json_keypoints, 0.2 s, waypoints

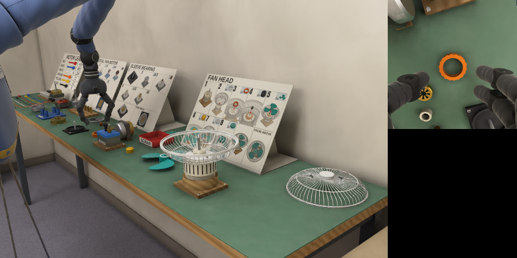R 469 309 79, 0 0 -100, -100 6 0, 63, tips 0 -43 177, 15 42 178, -15 42 178. Base. Camera 278 -1352 490, 34 90 -28, 93 -37 -4
{"arm": {"points": [468.3, 309.5, 198.8, 509.8, 307.0, 78.9, 427.3, 311.9, 78.7], "thumb": [0.0, -43.4, 176.8], "index": [15.2, 41.5, 178.4], "middle": [-15.2, 41.9, 178.3]}, "base": [0.0, 0.0, 0.000]}

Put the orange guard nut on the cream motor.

{"arm": {"points": [468.6, 308.8, 191.8, 510.0, 305.9, 71.9, 427.7, 311.2, 71.8], "thumb": [0.0, -43.5, 177.2], "index": [15.2, 42.0, 178.3], "middle": [-15.2, 42.0, 178.3]}}
